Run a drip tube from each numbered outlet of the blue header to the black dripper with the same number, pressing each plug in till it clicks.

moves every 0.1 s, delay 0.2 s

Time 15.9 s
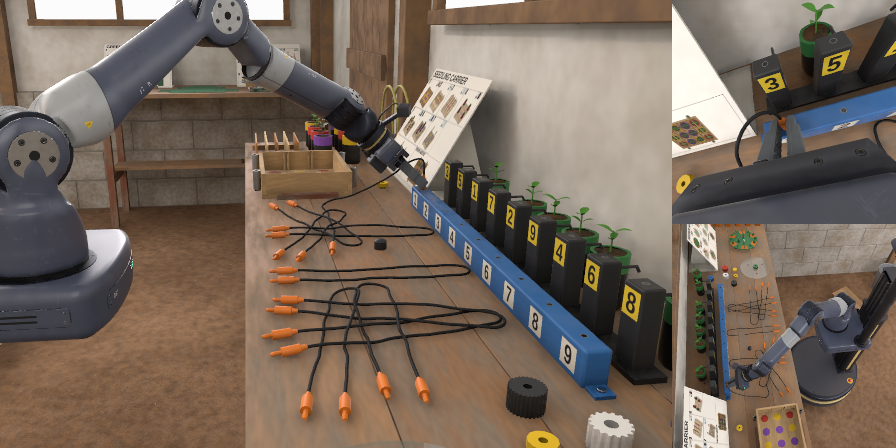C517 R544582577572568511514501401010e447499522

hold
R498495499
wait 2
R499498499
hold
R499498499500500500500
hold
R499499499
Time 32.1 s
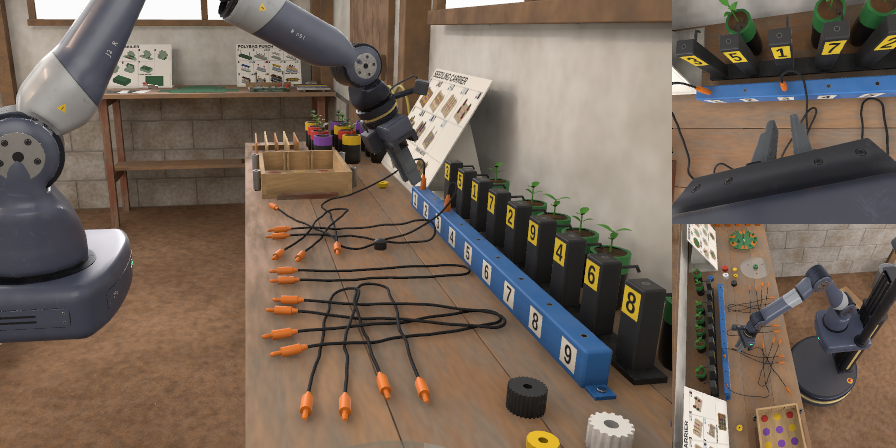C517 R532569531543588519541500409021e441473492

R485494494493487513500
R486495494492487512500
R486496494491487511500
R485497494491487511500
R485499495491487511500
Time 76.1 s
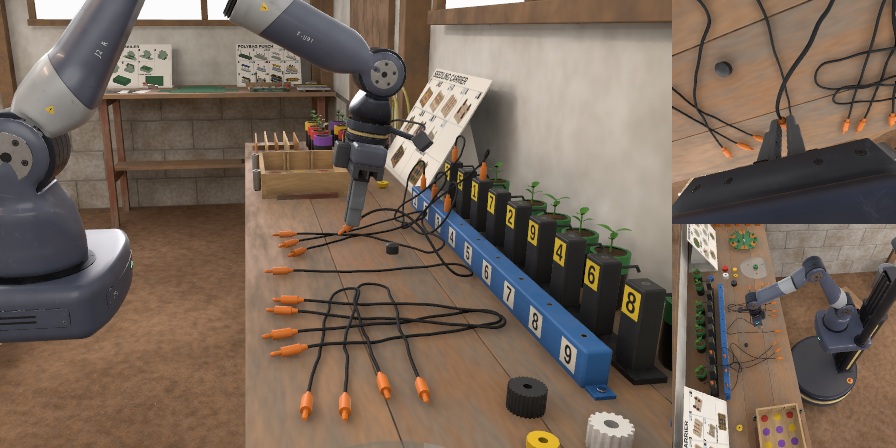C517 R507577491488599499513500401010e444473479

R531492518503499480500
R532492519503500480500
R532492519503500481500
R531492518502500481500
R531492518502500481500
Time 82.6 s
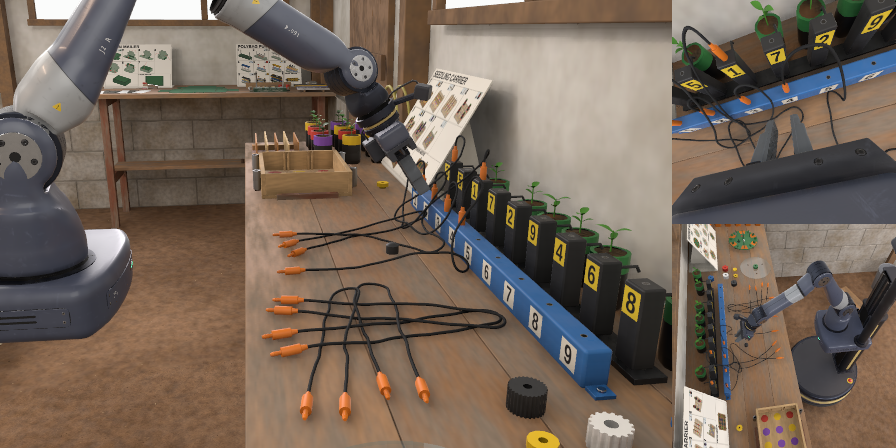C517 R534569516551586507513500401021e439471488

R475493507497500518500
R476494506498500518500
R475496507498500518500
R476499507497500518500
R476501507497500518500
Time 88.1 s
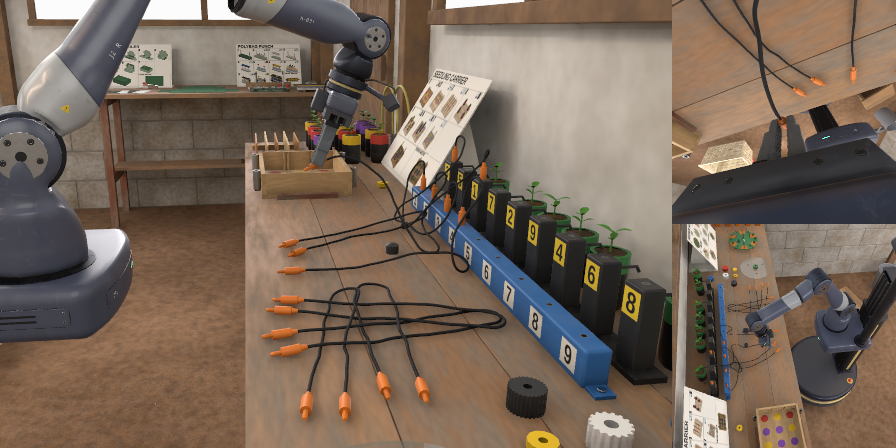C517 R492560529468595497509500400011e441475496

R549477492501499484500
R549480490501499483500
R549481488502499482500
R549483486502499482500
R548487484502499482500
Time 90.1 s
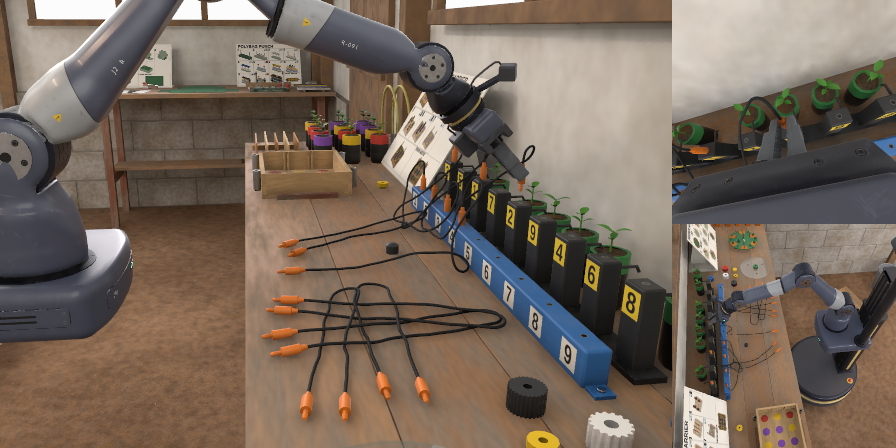C517 R572560497570571510514500401011e455483480

hold
hold
R499499500
hold
hold
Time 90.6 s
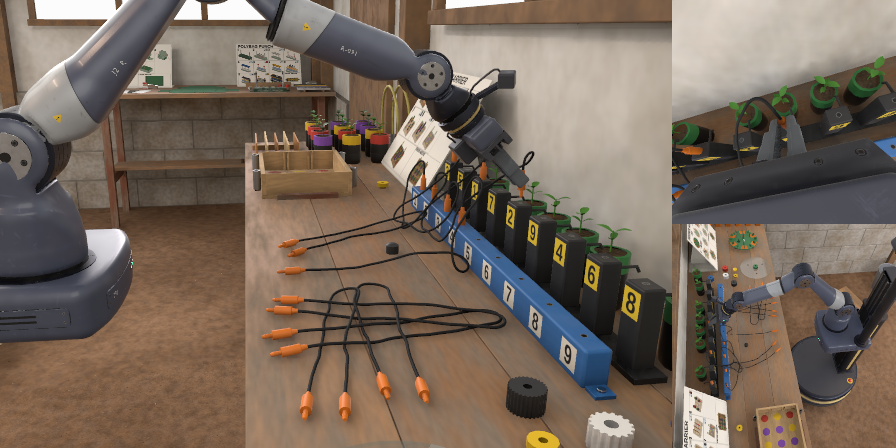C517 R572561496570571510514500401011e455484479

hold
R499503500
R499506500
R499506500
R498505499
R498506499
R498508499
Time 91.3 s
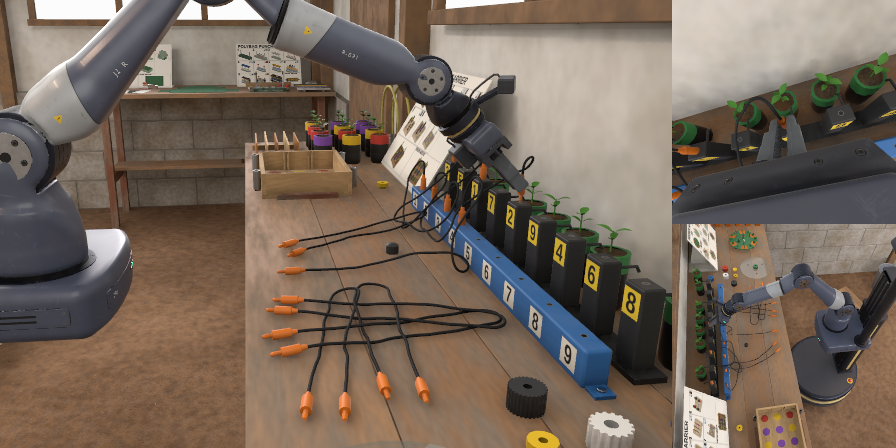C517 R572563496570571510514500401011e456485480

R498511500
R498513500
R498515500
R498517500500500502500
R498508500
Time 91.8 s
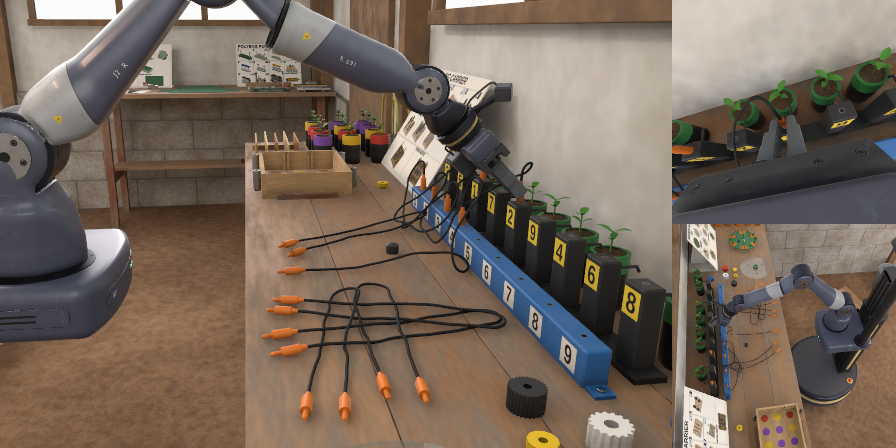C517 R572566496571569510514500401011e457485480

R499499500
R499497500
hold
hold
hold
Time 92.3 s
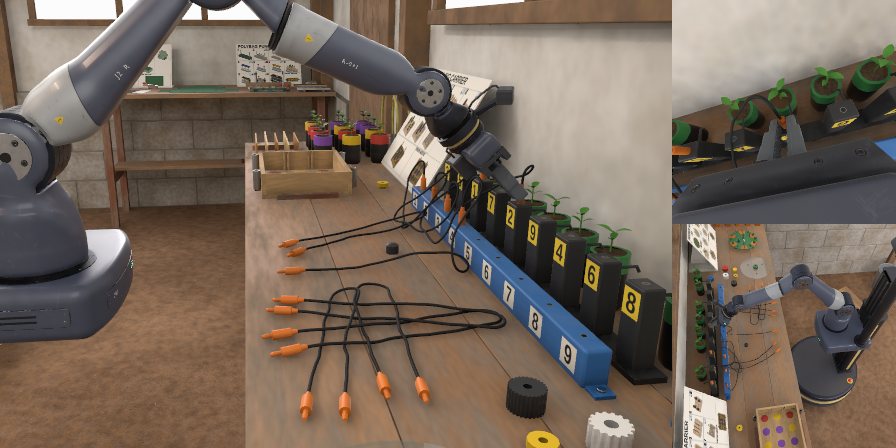C517 R572567496570571510514500401011e457486480

hold
hold
hold
R499499500
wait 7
R499499500500500500510
hold
hold
hold
R497497498
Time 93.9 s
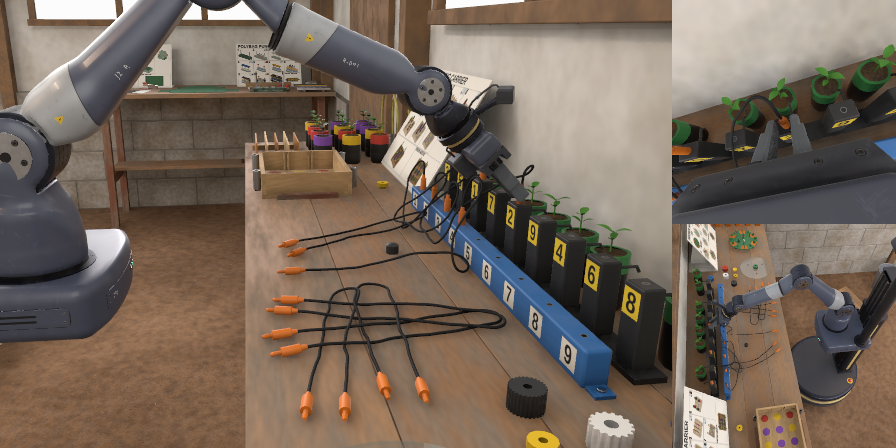C517 R572567497570571510514500401021e457486480

R488488498
R478479498500500501500
R469478501500498505500
R465485504499496510500
R464493508498494514500
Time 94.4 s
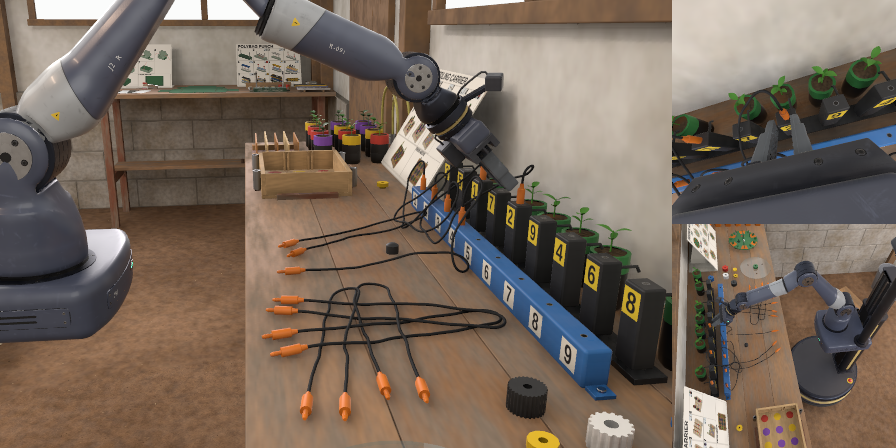C517 R566561496569572510514500401021e453481479

R465500511497493517500
R467503512496493518500
R467503512495493518500
R467503511495493518500
R467503511495492518500
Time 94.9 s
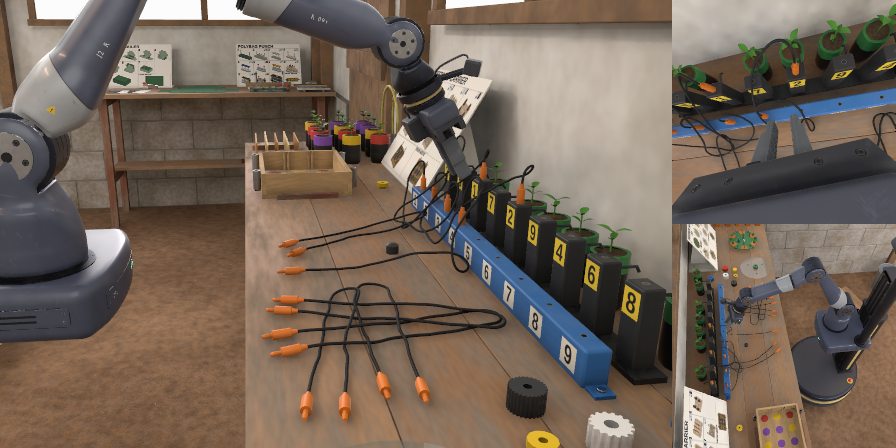C517 R547559501546588512526500403021e445474480

R468504512494492518500
R467505512493493518500
R467507512493493517500
R468507511493493516500
R467509511493493517500
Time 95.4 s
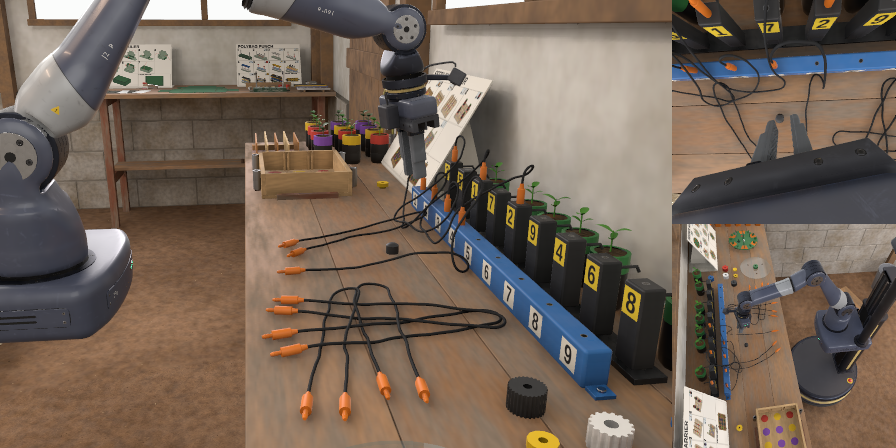C517 R530562508513599505539500408021e445475484

R467510511492493517500
R468512511492493516500
R468514511491493516500
R468515511491493516500
R468516511490493515500
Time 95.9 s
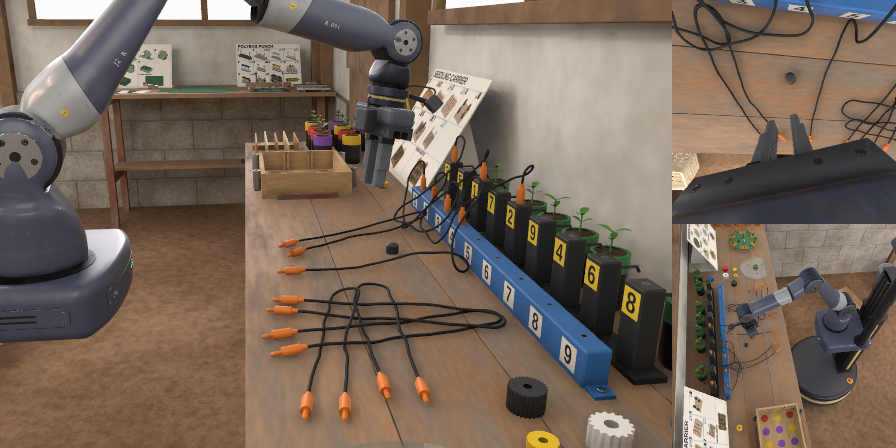C517 R512568514483598490551500414021e448479491

R468518511490493515500
R468520512490493515500
R469520511489493514500
R469520511489493513500
R473517509491494511500
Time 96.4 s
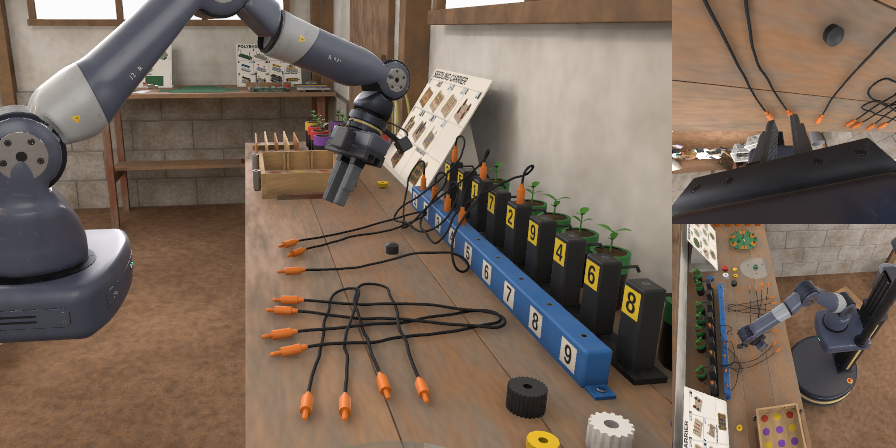C517 R496578520460586468562500421021e452488502

R477514507492495510500
R484509505494497507500
R491505503496498504500
R495502500
hold
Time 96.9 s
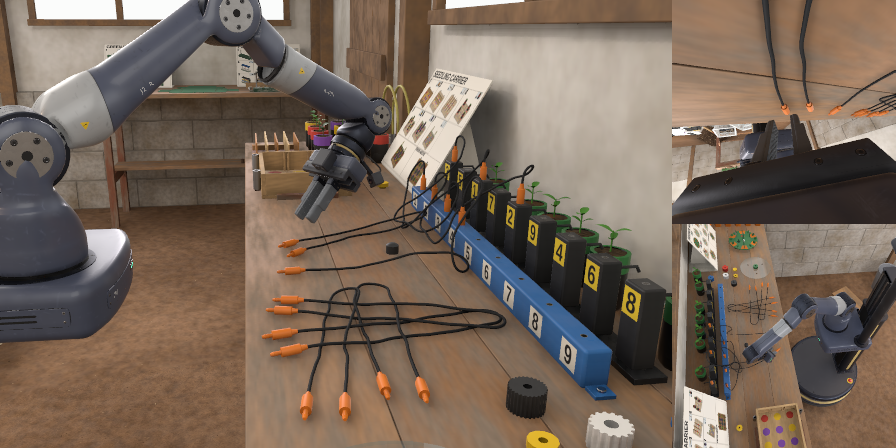C517 R484586525449572452569500428021e454499513

hold
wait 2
R495502494
R490505488
R488508484
R488511484
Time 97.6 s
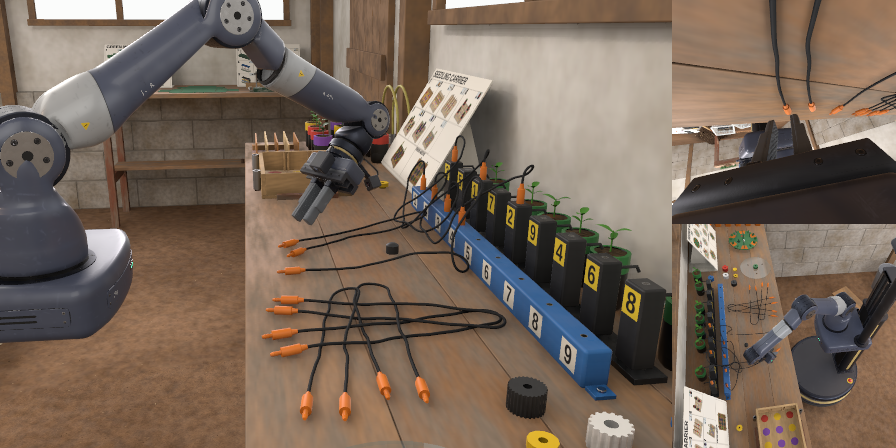C517 R482587524449571451569500428021e454499514

R492511489
R496509495
R498508498
R499507499
R499505499
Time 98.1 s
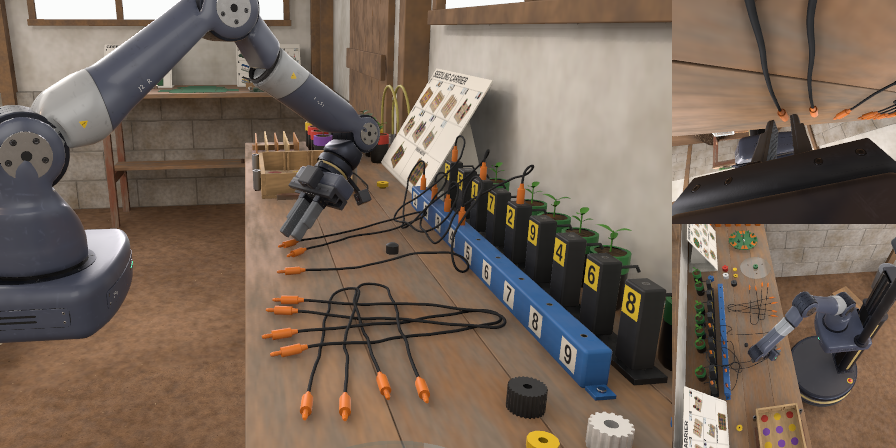C517 R478593518449571451569500428021e454497512

hold
R499500499
R500500499500500500479
hold
hold
hold
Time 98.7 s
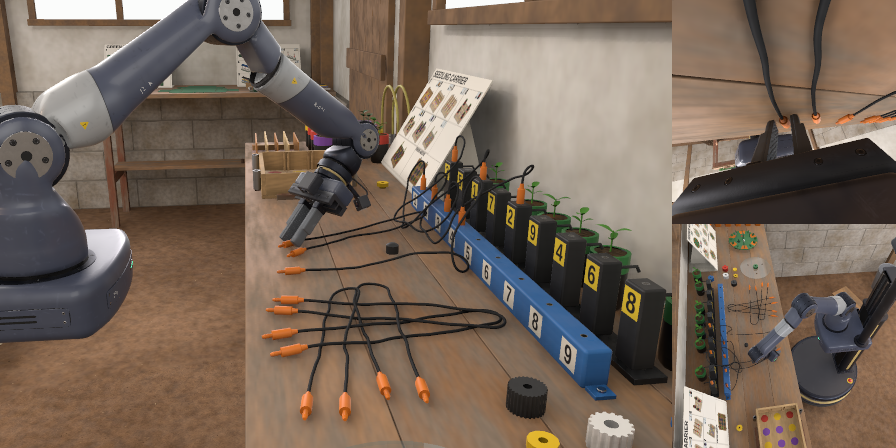C517 R478595518449570451569500428021e454498513

hold
hold
R499485499503500496500
R501470499507501493500
R510460504510503490500
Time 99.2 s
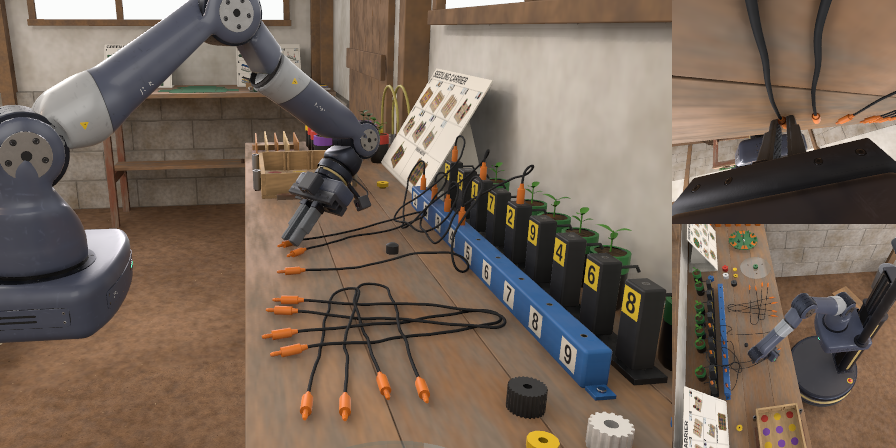C517 R478595519449571451569500428011e454498513

R521459509511505489500
R530462514511506488500
R534466516510507487500
R536468518510508487500
R537468517510509486500
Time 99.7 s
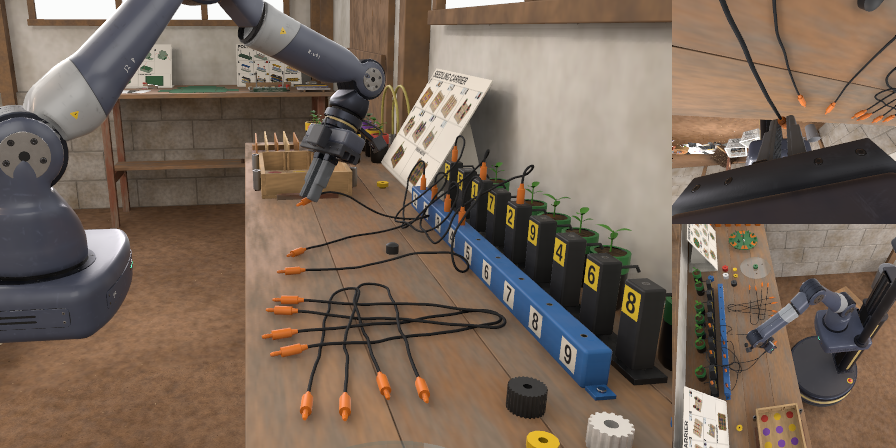C517 R488574523462587469563500423011e446483504

R537470516509508486500
R537470517509508486500
R537471518509508485500
R536473517508508485500
R536475517508508485500
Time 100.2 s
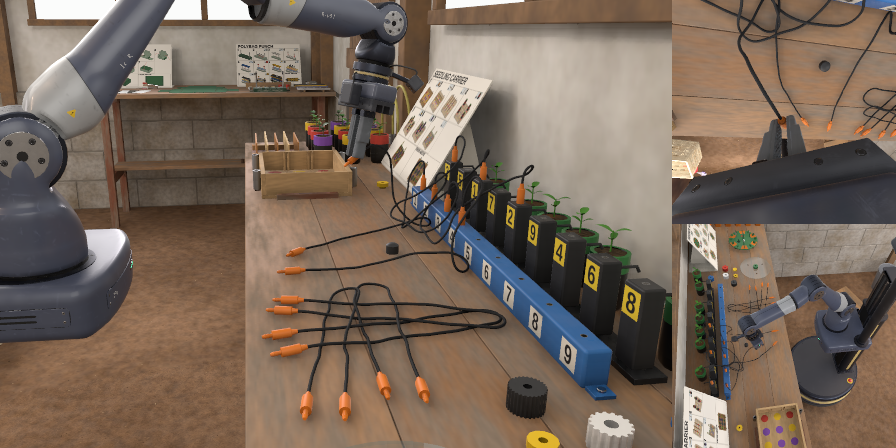C517 R509558533483598490550500414011e446481501

R536478516508508485500
R536481516507508484500
R535484516507507484500
R535487517506507483500
R535489516506508483500
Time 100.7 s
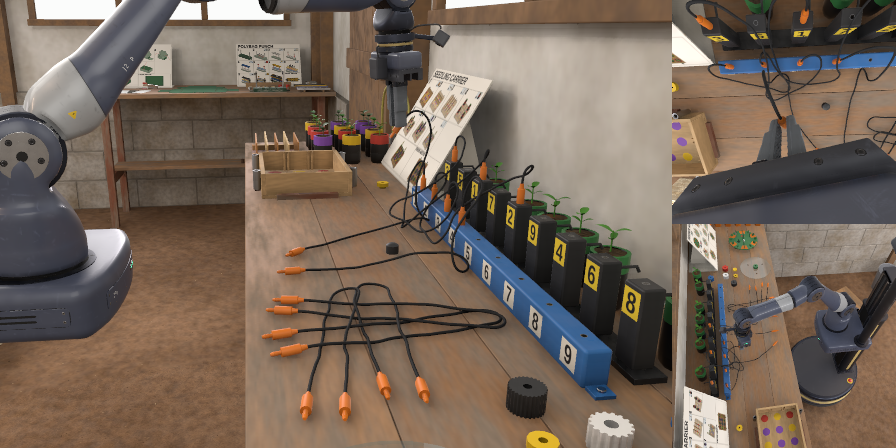C517 R529546543511599504537500407011e447483501

R534494516505507483500
R533497515504507483500
R533498516504507483500
R533501515504507483500
R532509514504506482500
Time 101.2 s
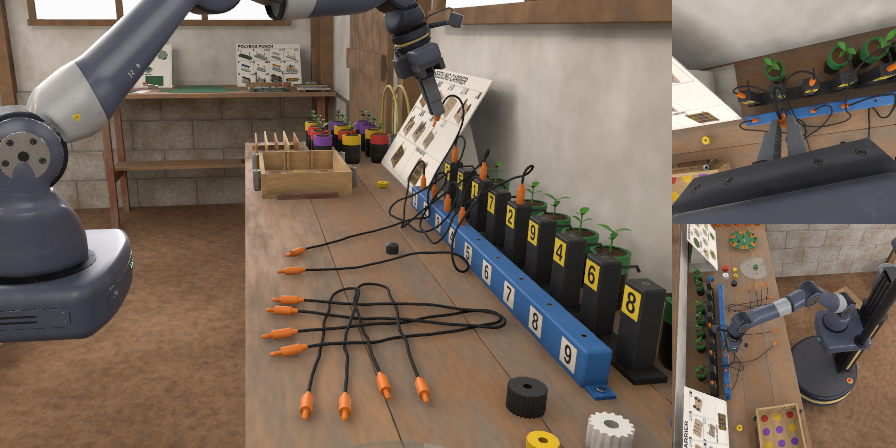C517 R548542552541591510523500403011e450487504

R528518512503506482500
R518529508502504486500
R508534503501501491500
R503533500501500494500
R500525499501500495500
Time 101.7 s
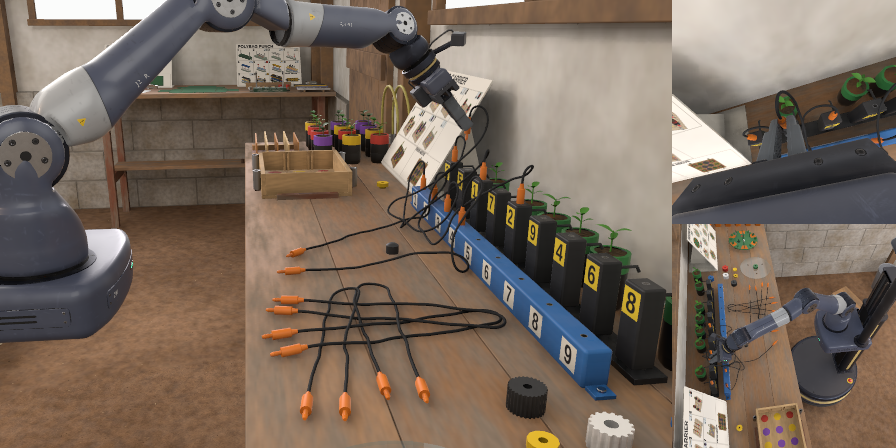C517 R562551559566575509514500401011e452493509

R499516499500500497500
R499508499
hold
hold
hold
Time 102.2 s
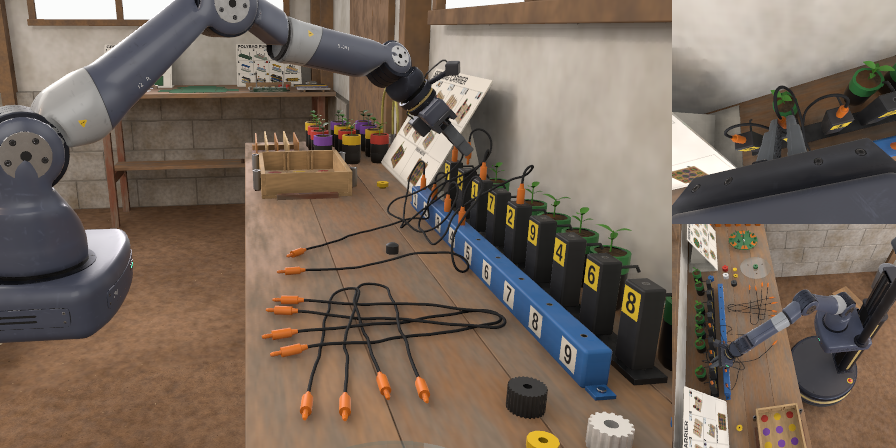C517 R563561559570571510514500401011e453495510

hold
hold
hold
hold
R500502498
R500505497
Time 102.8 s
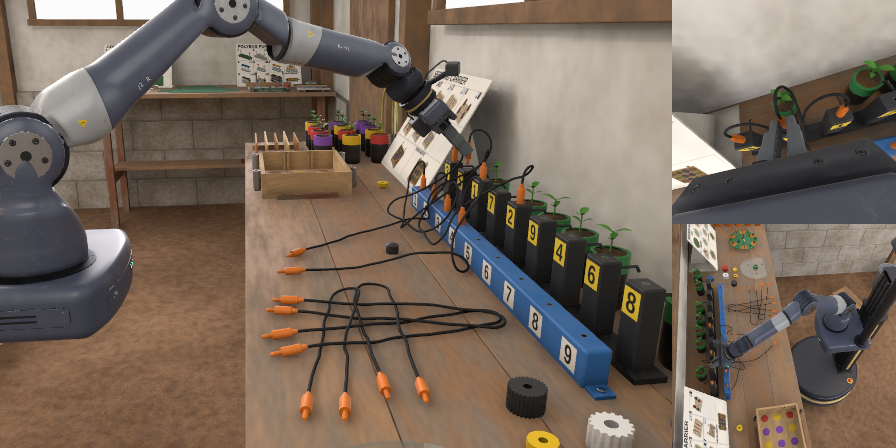C517 R563561559570571510514500401011e453495510

R499506497
R499505498
R499505499
R499508498
R498511498
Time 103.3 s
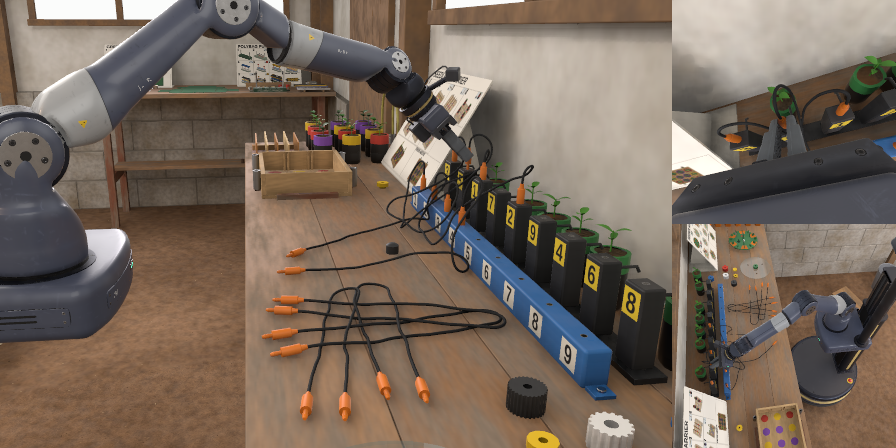C517 R563564559570571510514500401011e454496510

R498513498500500500500
R498516498
R498517498
R499507498
R499499498
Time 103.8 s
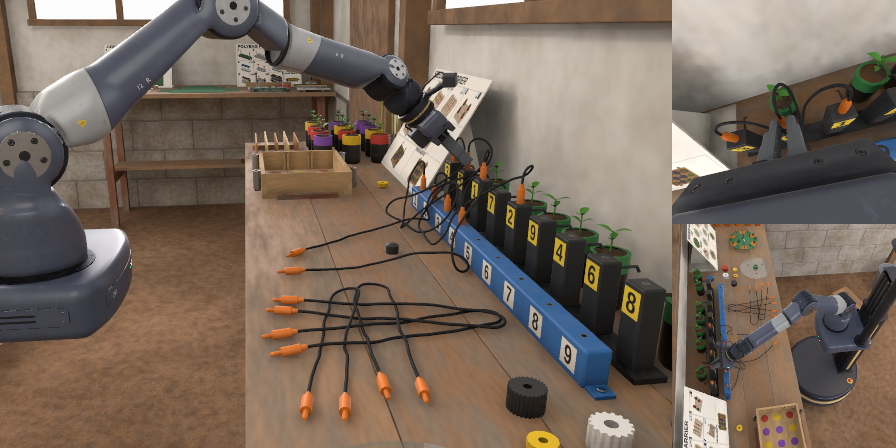C517 R563567559572569511514501401011e454496511

R499497498
hold
hold
hold
hold
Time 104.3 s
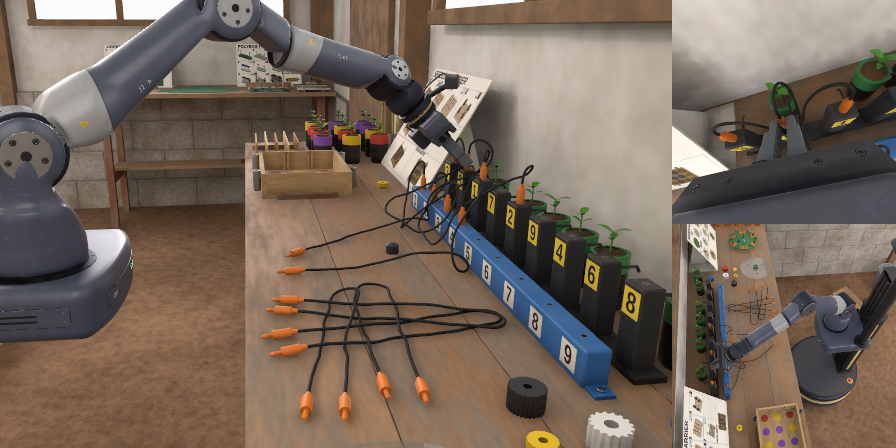C517 R563567559570571510514500401011e454497511

hold
hold
hold
R499496499
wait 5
R499499499500500500500
hold
hold
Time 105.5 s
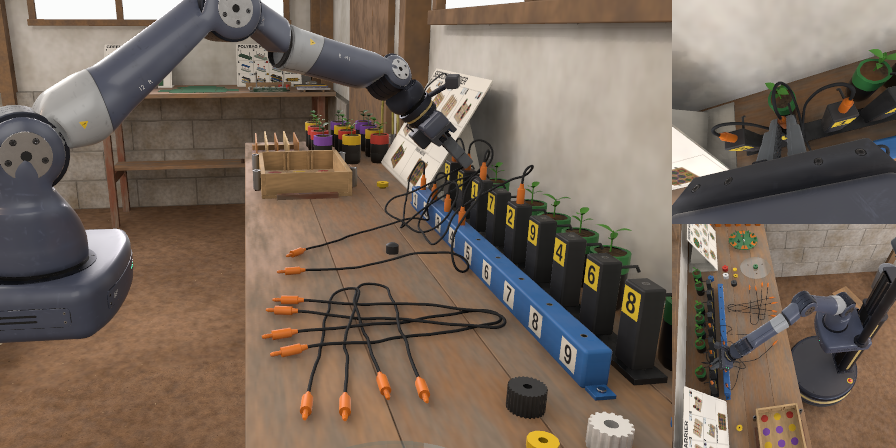C517 R563567559570571510514500401011e454497511

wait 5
R499499499500500500510
hold
hold
hold
R497497499
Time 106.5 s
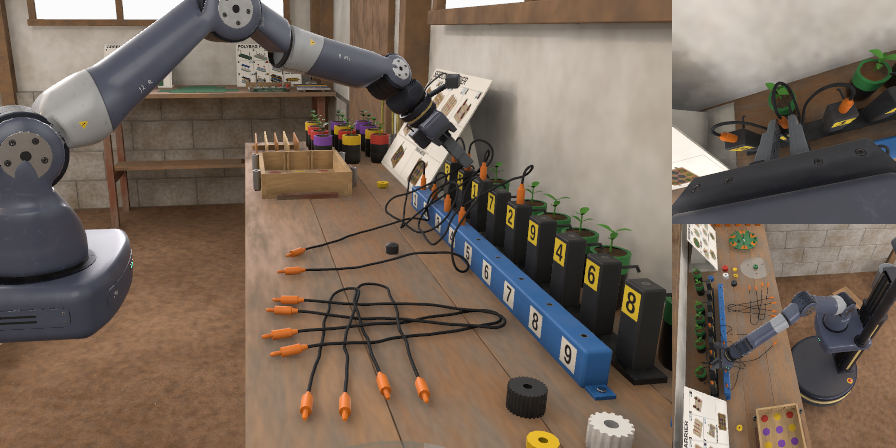C517 R563567559570571510514500401020e454497511

R490488497500500499500
R480479495500499500500
R471478492500498505500
R468484488499496509500
R470492485497494513500
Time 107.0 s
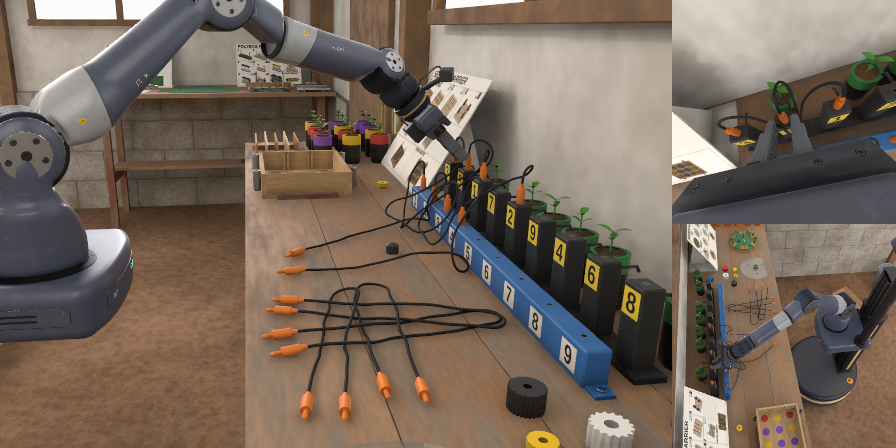C517 R559562558570571510514500401021e451491509

R473499483496493516500
R474503483496492517500
R474503484496491516500
R473502484496491516500
R473502483495492517500
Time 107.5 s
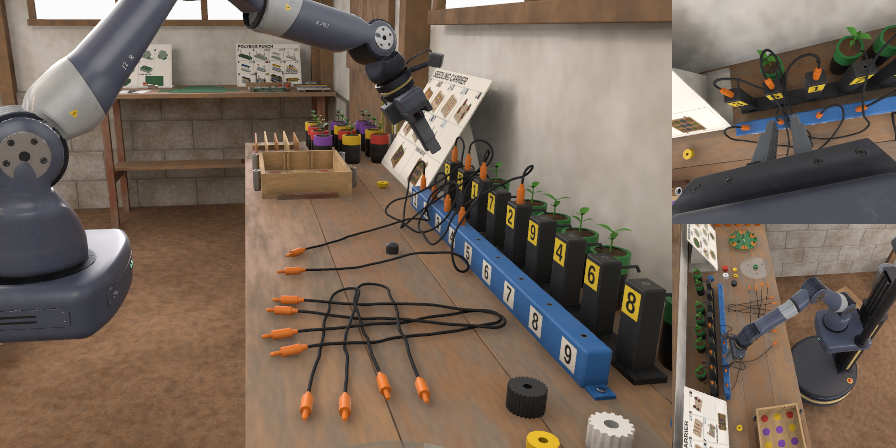C517 R544559551550586513525500403021e445481503

R474503483494492517500
R475504483494492516500
R474505483494492516500
R474506483493492515500
R474507483492492515500
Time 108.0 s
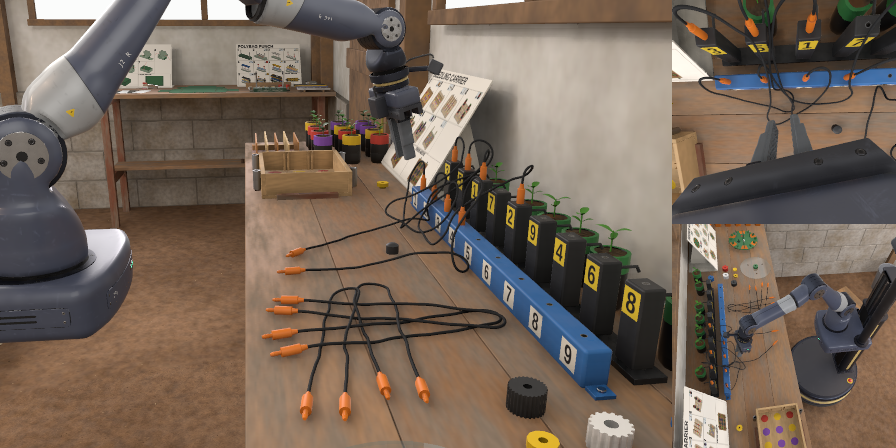C517 R530561542521597509540500408021e445480499

R474507483492492515500
R475509483491492514500
R475511483491492514500
R474512484491492514500
R474513483490492514500
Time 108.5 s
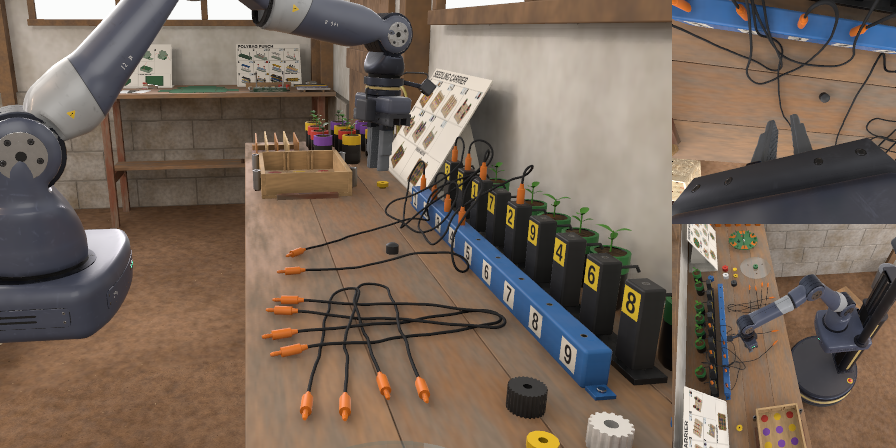C517 R516565533493600496554500416021e448482500

R474515483489492513500
R475516484489492513500
R475517484489492513500
R475518483489492512500
R475519483488492511500
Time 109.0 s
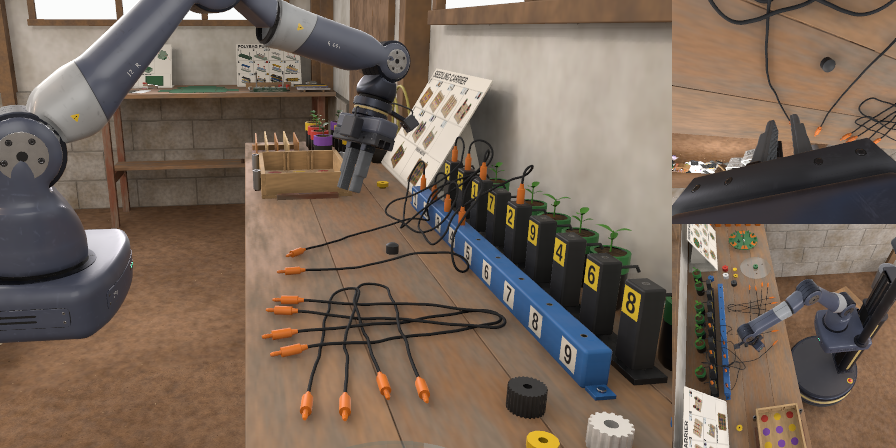C517 R503574525471592474566500425021e451487503

R476518485488492511500
R478516486489493510500
R482513488491495508500
R487509492494496505500
R492505495497497503500
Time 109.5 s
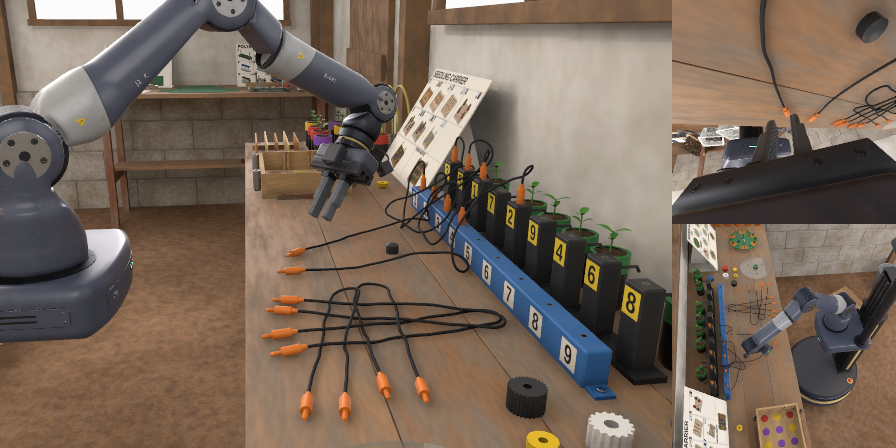C517 R490584517459577451576500435021e453494509

hold
hold
hold
hold
hold
R496502492500501500500
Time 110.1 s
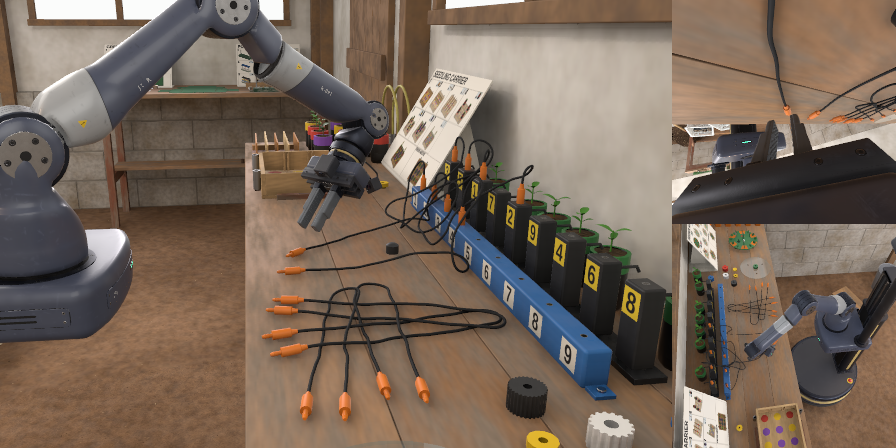C517 R487587514457571445579500439021e454496510

R492505486500502500500
R489509482500502500500
R488511482500502500500
R492510487
R496509494
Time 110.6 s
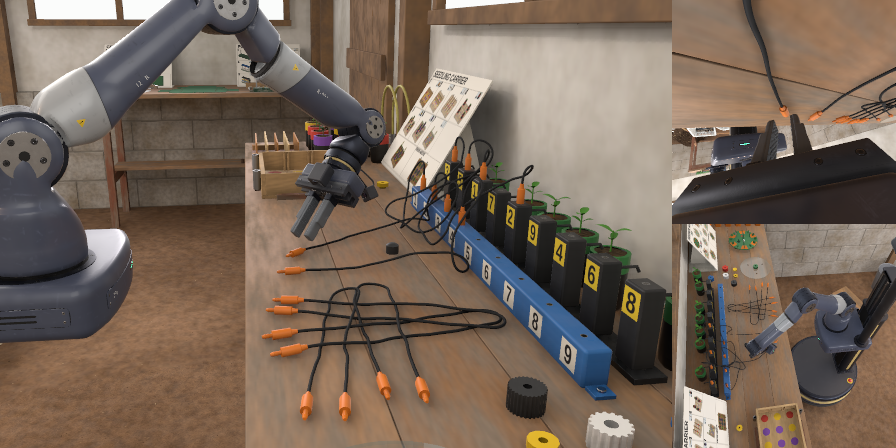C517 R483590509455571446577500437021e454494508

R499509498
R499507499
R499505499
R499503499
hold
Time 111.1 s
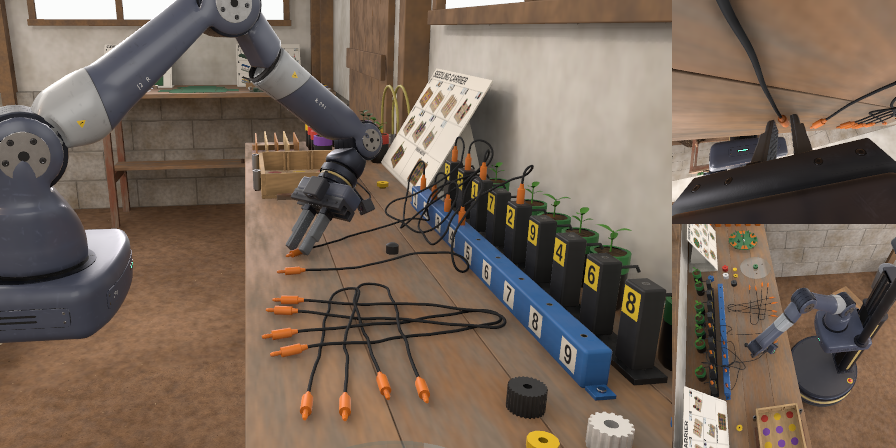C517 R482595506455571446577500436021e455495508

R500501499500500500479
hold
hold
hold
hold
hold
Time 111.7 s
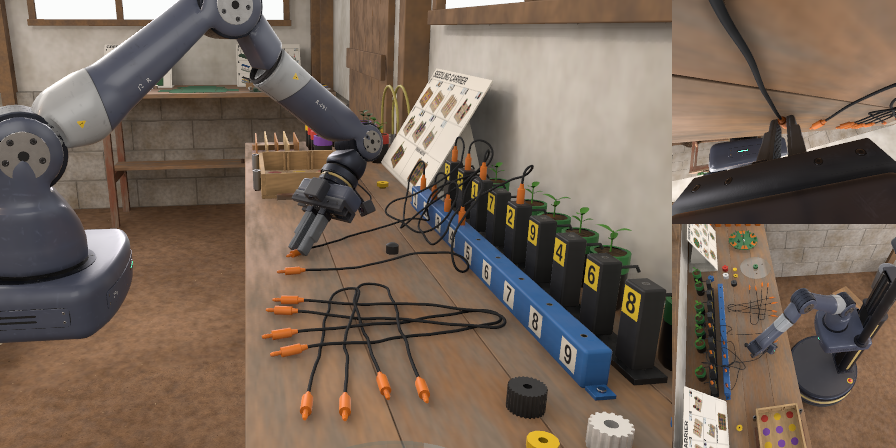C517 R482595506455571445577500436011e455496508

R498486499504500497500
R498470499507500494500
R500457499510501491500
R502453499511502491500
R508456498512503490500
R516462498512505489500
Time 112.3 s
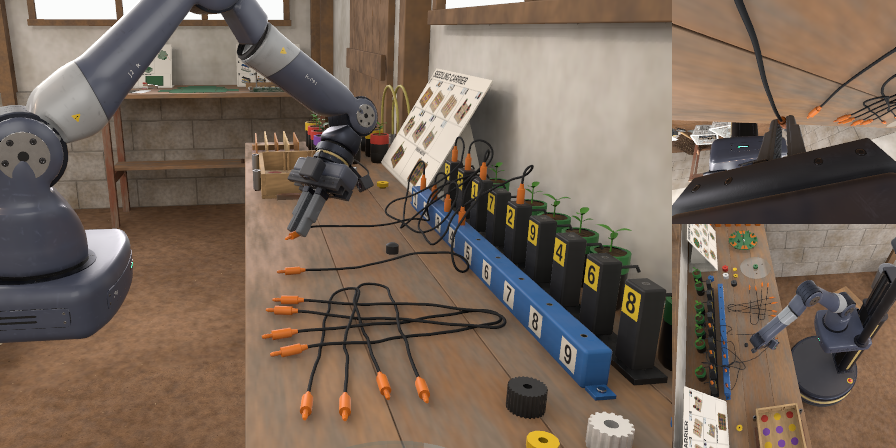C517 R482584506461579453577500436010e448484503

R522471497512507489500
R527478497511509489500
R529484497510510489500
R531489497510510488500
R532491496510511488500
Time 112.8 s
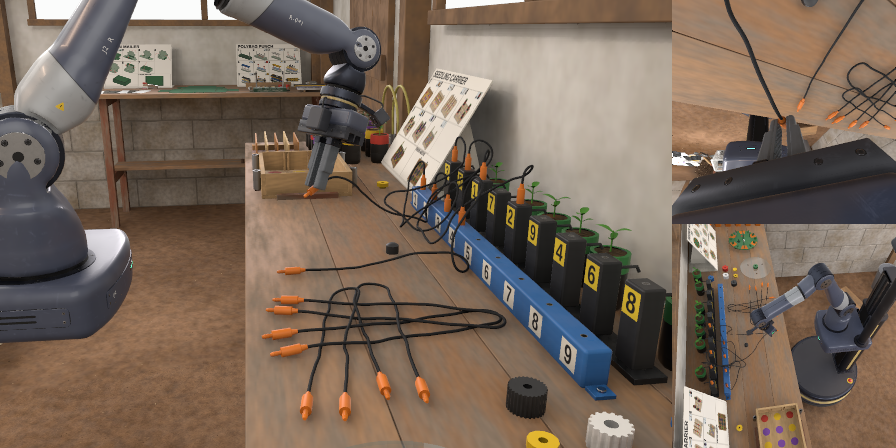C517 R491566505474593475569500428010e438471491

R532492496509511488500
R532494496508510487500
R531495496508510487500
R530496495508510486500
R530498494507510486500
